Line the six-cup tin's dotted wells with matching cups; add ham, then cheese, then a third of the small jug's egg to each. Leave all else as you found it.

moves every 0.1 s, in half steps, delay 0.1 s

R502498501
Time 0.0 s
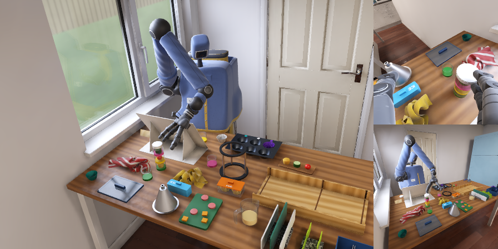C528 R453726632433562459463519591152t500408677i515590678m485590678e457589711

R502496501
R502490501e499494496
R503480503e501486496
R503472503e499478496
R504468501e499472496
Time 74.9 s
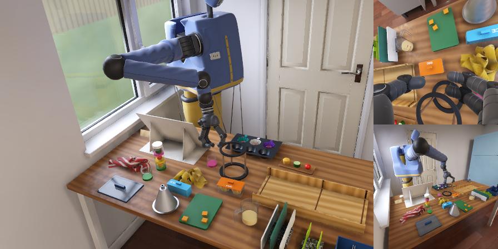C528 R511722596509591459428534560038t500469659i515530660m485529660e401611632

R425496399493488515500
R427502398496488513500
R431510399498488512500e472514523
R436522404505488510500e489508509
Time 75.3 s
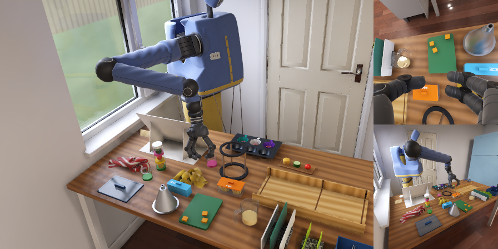C528 R496723576504591458420529553038t500469659i515530660m485529660e393615638

R439534406512490510500e501510498
R444554411518490508500e521508481
R451568416524490505500e540504466
R456578419529490503500e559504453
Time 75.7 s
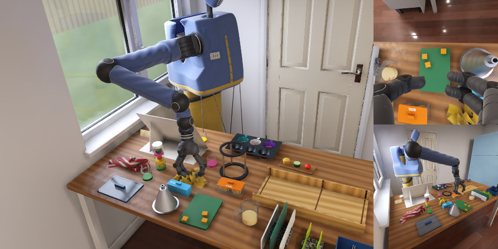C528 R482734555502595470414517549038t500469659i515530660m485529660e394616638

R460584427530490503500
R467584439527492502500
R474580450522494503500
R480572464516496503500e575546454
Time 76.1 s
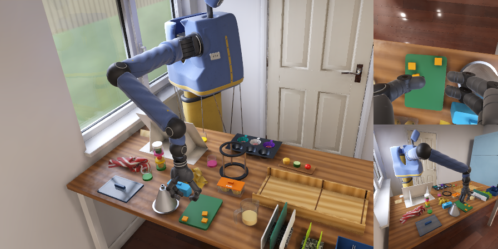C528 R473753540501600492411505545038t500469659i515530660m485529660e409618626

R488562477510496501500
R493550489506498500500
R499536497
R501522503
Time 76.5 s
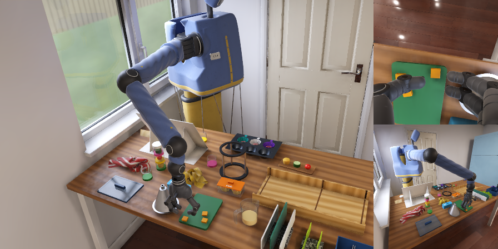C528 R470767535501600501410501543038t500469659i515530660m485529660e421626619

R501512504
R501504504
hold
R501496503
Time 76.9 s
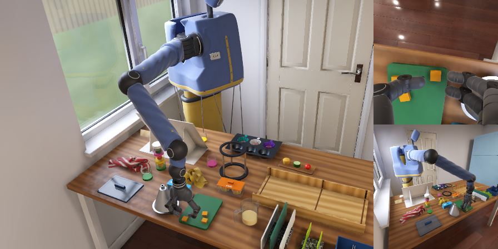C528 R470770535501600500410501543038t500469659i515530660m485529660e423628618

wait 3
R501494503
hold
R501494504
hold
